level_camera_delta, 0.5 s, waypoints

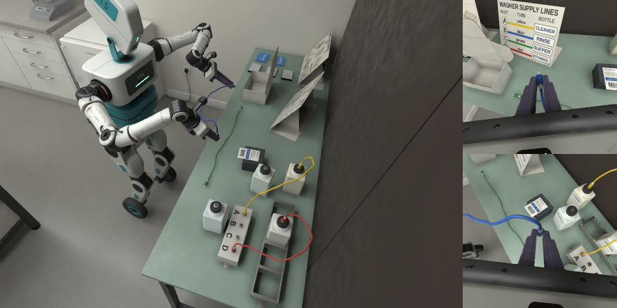R -28 856 831, 48 82 32, 56 0 -83, 14. L 42 913 1294, 76 64 6, 7 0 -100, 14. Base. Camera 1217, 4 76 65, 100 -5 0

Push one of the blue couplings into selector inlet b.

R500500500500500499486 L500500500500500500486 B500500494
